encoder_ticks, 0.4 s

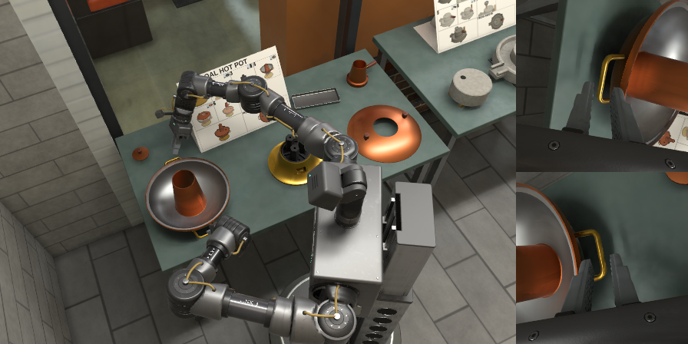R joints 88 43 -91 43 -70 32 -112, 677 -420 104, 26 51 -82, 51 -79 -34, 20. L joints 94 0 -103 119 -69 -43 60, 471 -76 104, 53 -40 -74, 38 -67 64, 20. Torso joints 622. Base. Camera 155 648 1623, 11 -55 -83, -99 -12 -4
3055,2534,1009,2536,1252,2408,774,20,3121,2047,881,3398,1266,1554,2730,20,622,0,0,2048

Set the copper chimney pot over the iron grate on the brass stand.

3055,2534,1009,2535,1251,2409,774,20,3118,2038,879,3389,1257,1550,2761,20,622,0,0,2048
